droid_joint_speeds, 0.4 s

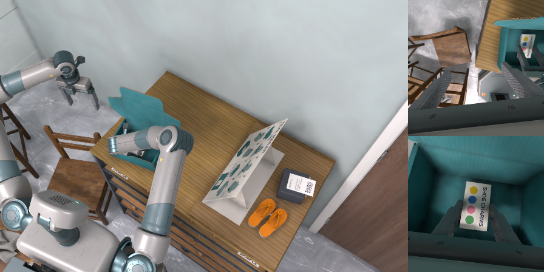R joints 112 -5 -122 105 -110 63 -64, 604 104 30, 53 1 -85, 2 -100 1, 58. L joints 122 50 -101 97 -68 101 -122, 581 328 267, 0 0 -100, 19 -98 0, 110. Torso joints 645. Base. Camera -100 -523 1544, 49 21 -85, 39 -92 0

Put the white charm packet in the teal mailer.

[-0.01, 0.00, 0.00, -0.01, 0.00, 0.00, 0.00, 0.34, 0.00, 0.00, 0.00, 0.00, 0.00, 0.00, 0.00, 0.14, 0.000, 0.000, 0.000, 0.000]
